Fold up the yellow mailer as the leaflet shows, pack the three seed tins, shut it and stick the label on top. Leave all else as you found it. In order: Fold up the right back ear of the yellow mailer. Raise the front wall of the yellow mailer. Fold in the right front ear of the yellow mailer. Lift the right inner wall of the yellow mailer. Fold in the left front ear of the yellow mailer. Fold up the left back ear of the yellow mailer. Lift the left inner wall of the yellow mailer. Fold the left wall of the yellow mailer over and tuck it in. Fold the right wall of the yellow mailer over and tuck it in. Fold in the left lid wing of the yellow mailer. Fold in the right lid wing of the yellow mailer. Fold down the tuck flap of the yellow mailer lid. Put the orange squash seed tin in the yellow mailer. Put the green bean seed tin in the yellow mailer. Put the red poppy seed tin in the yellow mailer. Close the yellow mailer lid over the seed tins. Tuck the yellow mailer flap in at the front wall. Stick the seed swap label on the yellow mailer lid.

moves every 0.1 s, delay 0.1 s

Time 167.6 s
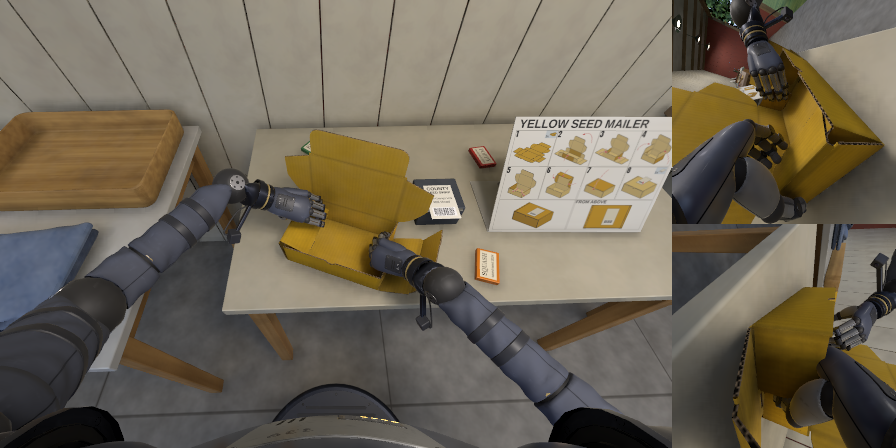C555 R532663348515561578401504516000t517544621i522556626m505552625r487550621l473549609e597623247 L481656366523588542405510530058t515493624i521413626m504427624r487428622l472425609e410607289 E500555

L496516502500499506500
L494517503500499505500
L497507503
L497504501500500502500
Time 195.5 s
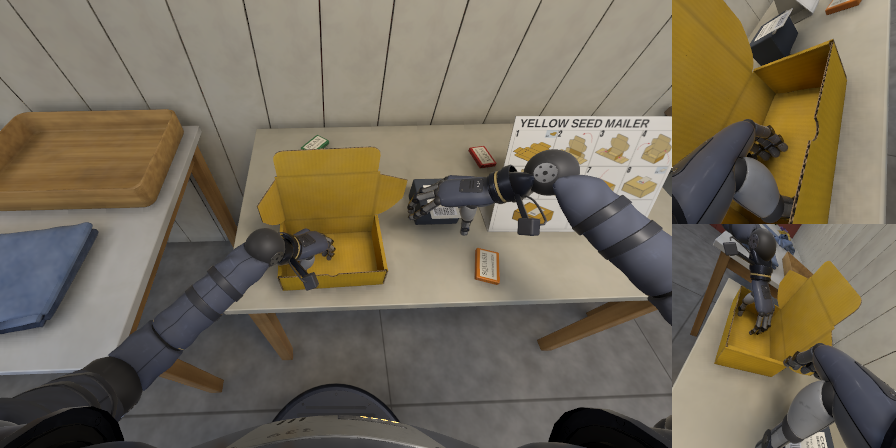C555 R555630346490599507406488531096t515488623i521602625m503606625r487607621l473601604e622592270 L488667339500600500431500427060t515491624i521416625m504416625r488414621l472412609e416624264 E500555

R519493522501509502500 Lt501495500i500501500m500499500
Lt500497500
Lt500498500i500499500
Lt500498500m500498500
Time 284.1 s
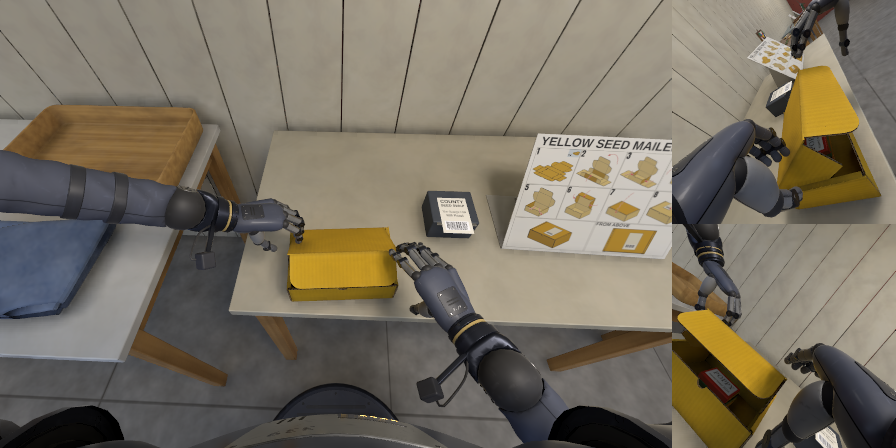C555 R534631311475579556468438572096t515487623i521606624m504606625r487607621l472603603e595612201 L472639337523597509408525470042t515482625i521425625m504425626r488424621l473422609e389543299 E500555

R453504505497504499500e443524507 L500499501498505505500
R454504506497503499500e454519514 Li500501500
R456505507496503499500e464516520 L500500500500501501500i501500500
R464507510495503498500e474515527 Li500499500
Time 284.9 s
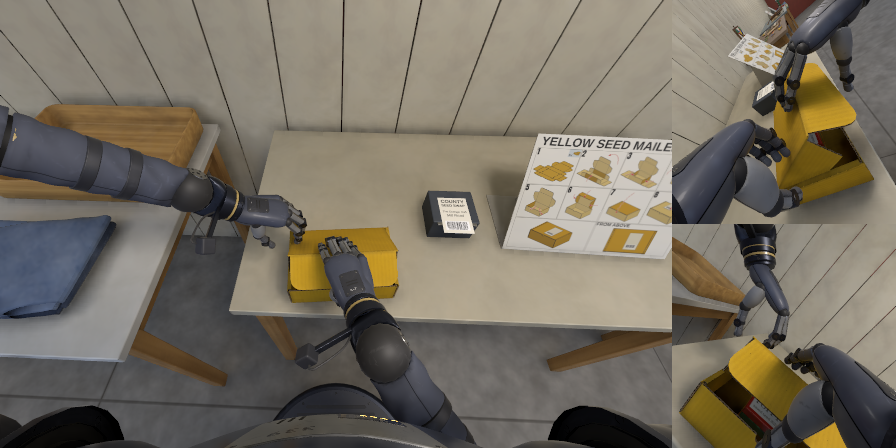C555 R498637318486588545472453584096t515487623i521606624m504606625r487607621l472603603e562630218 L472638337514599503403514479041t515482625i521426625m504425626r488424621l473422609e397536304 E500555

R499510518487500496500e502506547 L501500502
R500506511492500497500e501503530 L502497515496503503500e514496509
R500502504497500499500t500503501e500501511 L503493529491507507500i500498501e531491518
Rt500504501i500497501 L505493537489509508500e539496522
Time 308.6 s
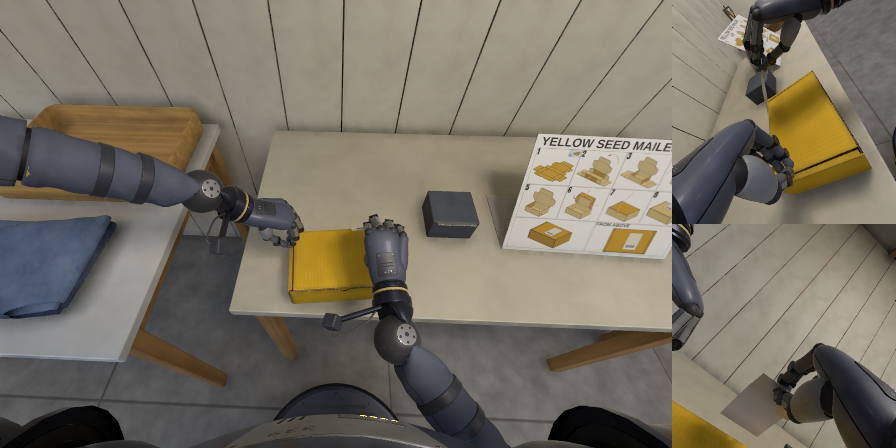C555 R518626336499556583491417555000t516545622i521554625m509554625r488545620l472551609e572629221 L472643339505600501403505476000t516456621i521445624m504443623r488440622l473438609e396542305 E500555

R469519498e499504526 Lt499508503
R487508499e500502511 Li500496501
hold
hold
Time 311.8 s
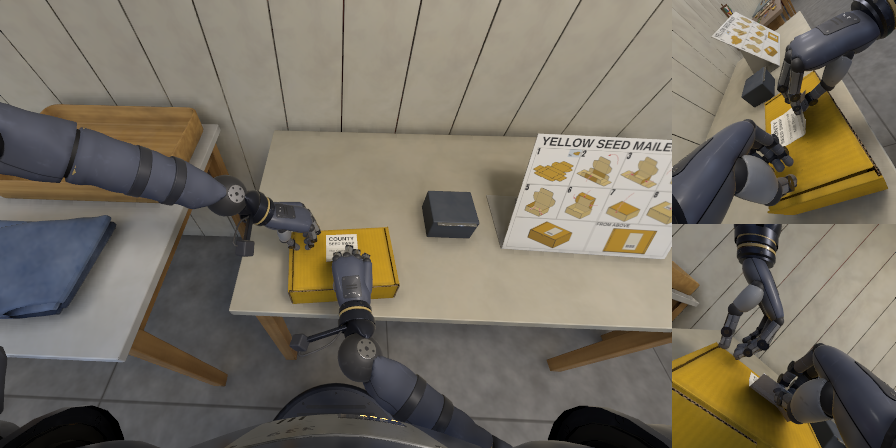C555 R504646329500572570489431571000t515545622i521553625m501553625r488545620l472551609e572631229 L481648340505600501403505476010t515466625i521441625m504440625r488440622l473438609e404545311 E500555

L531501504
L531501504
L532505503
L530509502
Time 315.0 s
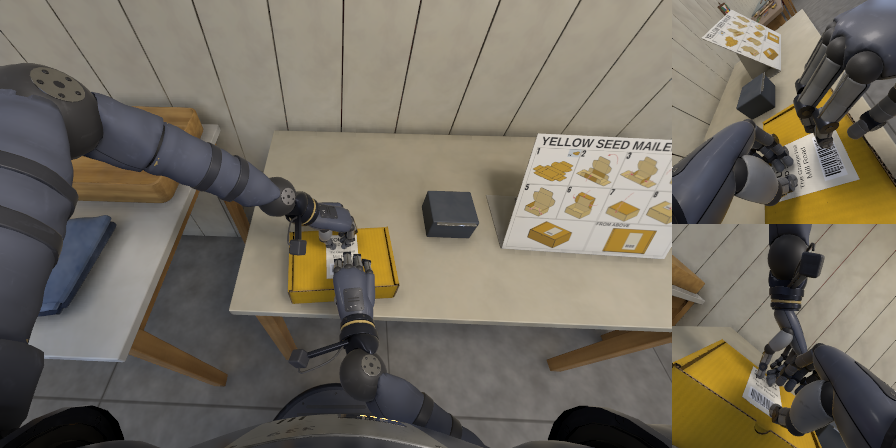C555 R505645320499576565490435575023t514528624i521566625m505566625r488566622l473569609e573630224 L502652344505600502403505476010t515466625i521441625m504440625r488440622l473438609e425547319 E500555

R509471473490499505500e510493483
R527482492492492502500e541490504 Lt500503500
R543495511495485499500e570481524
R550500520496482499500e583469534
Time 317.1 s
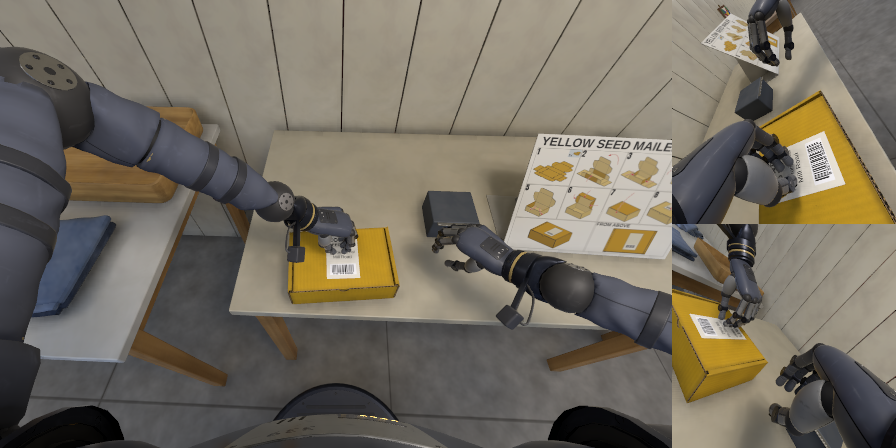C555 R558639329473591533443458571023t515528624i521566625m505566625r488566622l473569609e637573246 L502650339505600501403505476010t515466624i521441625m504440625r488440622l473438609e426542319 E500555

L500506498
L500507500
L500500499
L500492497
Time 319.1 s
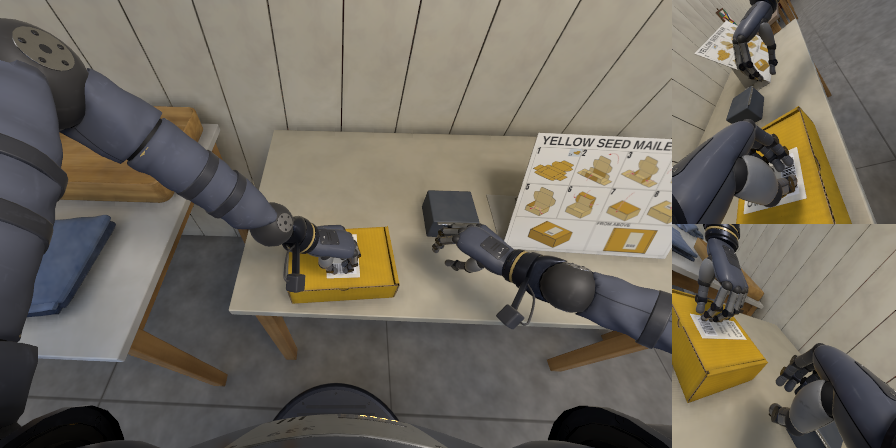C555 R558639329473591533443458571023t515528624i521566625m505566625r488566622l473569609e637572246 L503647325505600501403505475010t515466624i521441625m504440625r488440622l473438609e429537319 E500555

Rt500498500i500502500m499502500r500502500l500502500 L488488498t500502500i500497500m500498500r500498500l500498500
Rt500490500i500510500m499510500r500510500l500510500 L475476495t500511500i500489500m500490500r500490500l500491500
Rt500482500i500518500m500517500r500518500l500518500 L464476497501496499500t500519500i500481500m500482500r500483500l499484500e453486483
Rt500476500i500524500m500519501r500518501l500520499 L455483500501492497500t500524500i500476500m500476500r500479500l498477500e438499476
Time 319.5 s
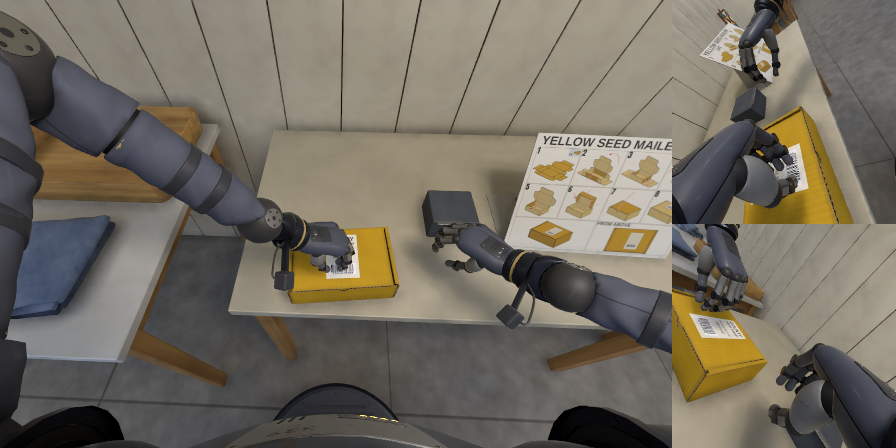C555 R558639329473591533443458571029t515525624i521569625m504569625r487569622l472572609e636572246 L497642324505600502403505475017t515469624i521437625m504437625r488437622l473435609e422532316 E500555

Rt500474500i500526500m500523501r500522500l500519496 L449487503501490496500t500526500i500474500m500474500r500476500l499476498e431507467
Rt500477498i500520499m500524499r500520500l501514495 L447488504501489496500t500526499i500478500m500475500r500476501l500478494e433509459
Rm500517499l500512494 L451489504501490497500t500520499i500481499m500480500r500481500l502485494e442509456
Ri500505498m500509499r500510499 L455491503501491498500t500512498r500489499l501490495e452510455
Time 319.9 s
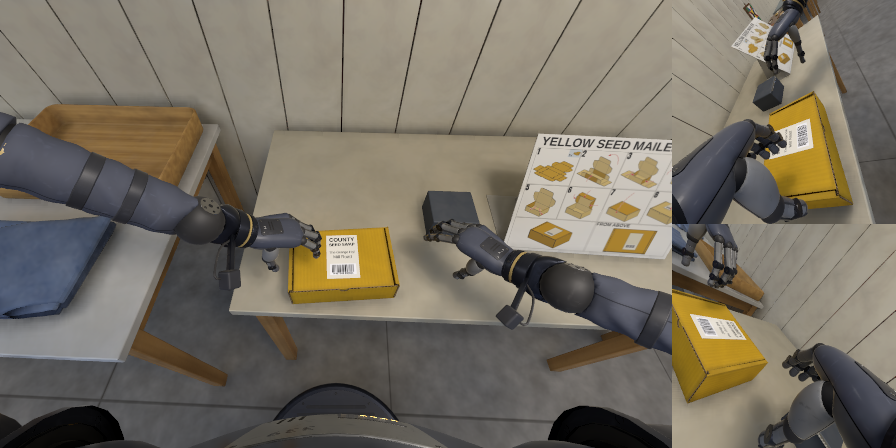C555 R558639329473591533443458571090t515494625i521601626m504598626r487596622l472597606e637573246 L476636325510599505409511461080t515500625i521405626m504405626r488407623l471405607e394535302 E500555

Ri500503499 L460492504502491498500r500493499e460510456
L465492503501492498500e469508460
L467493503501493498500t500501500e475508462
Rr500501500 L471495503501494498500e480508466
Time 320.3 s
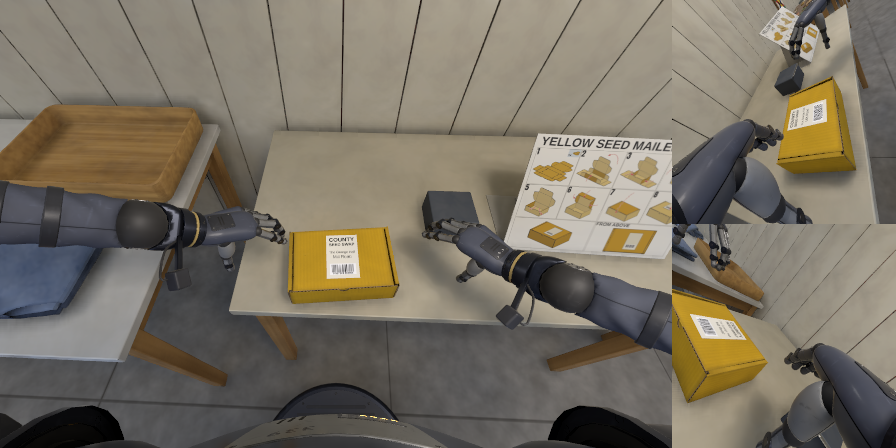C555 R558639329473591533443458571096t515488623i521606624m504606625r487606622l473603603e637573246 L458632327513599508415516449096t515512623i521394624m504394626r487394622l472396602e375539282 E500555

L484497501e490506481
Le497500495
hold
hold
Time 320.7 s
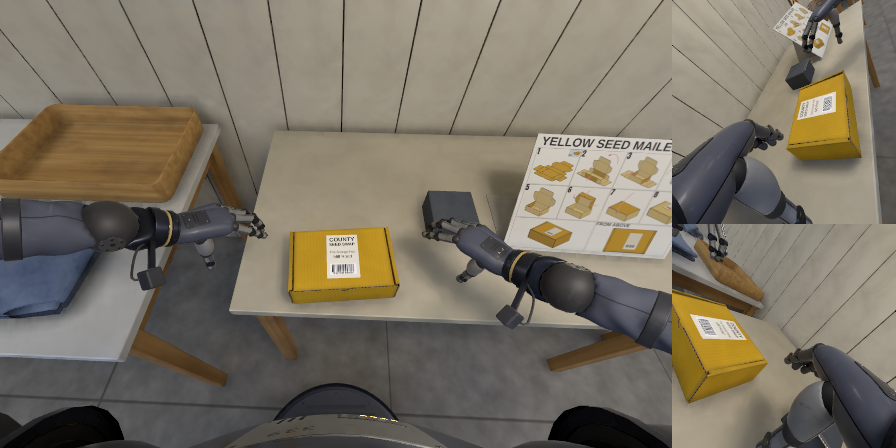C555 R558639329474591533443458571096t515488623i521606624m504606625r487607622l473603603e637573246 L450630327515598510419518445096t515512623i521394624m504394626r487393622l472396602e370541273 E500555

L500500500
hold
R499499499
hold
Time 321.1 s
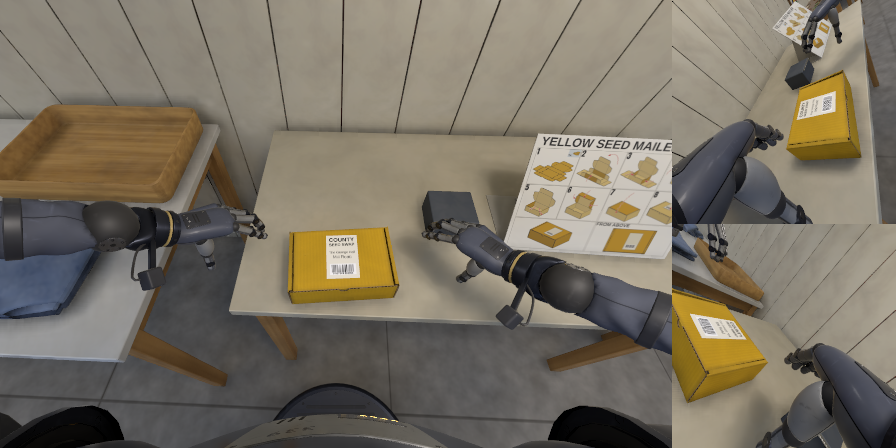C555 R558639329473591533443458571096t515488623i521606624m504606625r487607622l472603603e637573246 L450630327515598510419518445096t515512623i521394624m504394626r487393622l472396602e370541273 E500555

hold
hold
hold
hold
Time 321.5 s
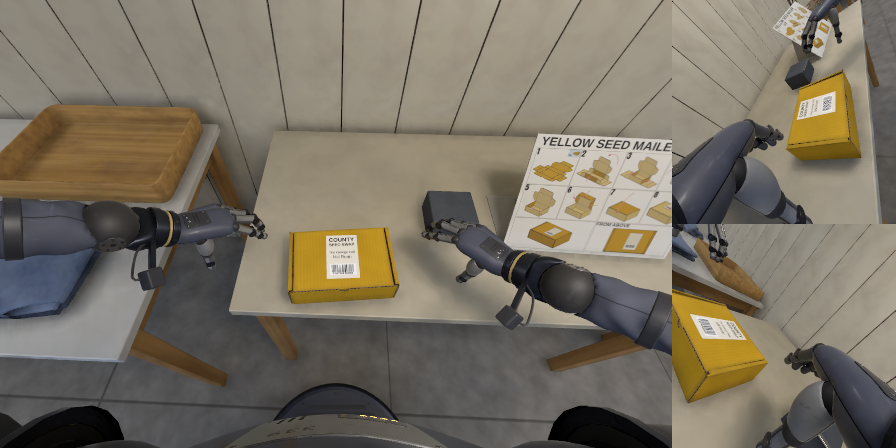C555 R558639329473591533443458571096t515488623i521606624m504606625r487607622l472603603e637573246 L450630327514598510419518445096t515512623i521394624m504394626r487393622l472396602e370541273 E500555

hold
hold
hold
hold
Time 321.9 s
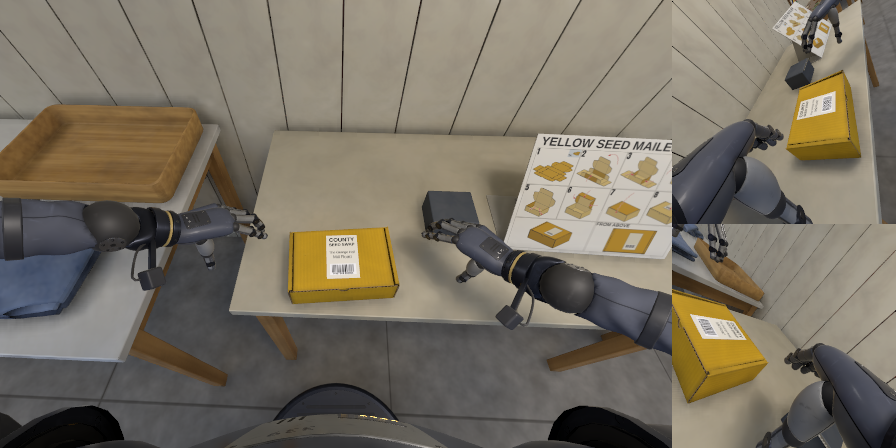C555 R558639329473591533443458571096t515488623i521606624m504606625r487607622l472603603e637573246 L450630327515598510419518445096t515512623i521394624m504394626r487393622l472396602e370541273 E500555

hold
hold
hold
hold
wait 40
done
